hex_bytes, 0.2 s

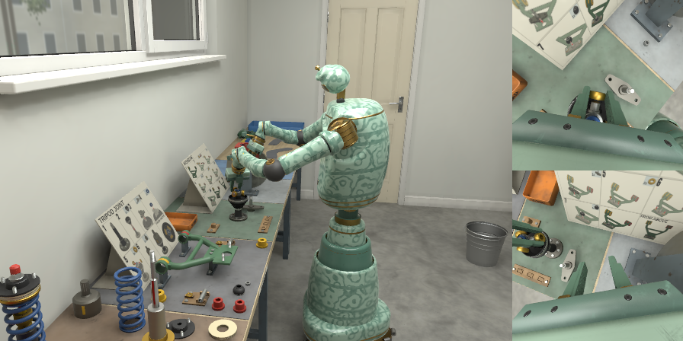R -47 623 2195, -46 87 -17, -34 0 94, 40. L -100 697 2003, -14 91 40, 94 0 33, 29. Base. Camera 838, 0 29 96, 100 0 0

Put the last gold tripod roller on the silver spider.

800800800800800800A2B7CD8007E4800800800DBD800800800
